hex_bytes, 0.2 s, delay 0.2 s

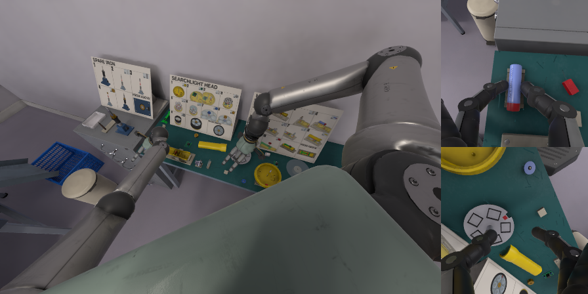R 104 637 349, -13 99 -3, -74 -12 -66, 48, tips 0 -34 144, 23 102 129, 0 32 146, -23 102 129. L -423 726 452, -61 78 17, 32 4 95, 15, tips 0 17 145, 23 -102 129, 0 -15 147, -23 -102 129. Base. Head -23 57. Camera 748, 0 84 54, 100 0 0

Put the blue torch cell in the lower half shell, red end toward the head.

8008008008008008009D48008008008008008008008008008008008008218047D4800800800FFA8007F07FE80082882180081A7F9800828821800800800800800
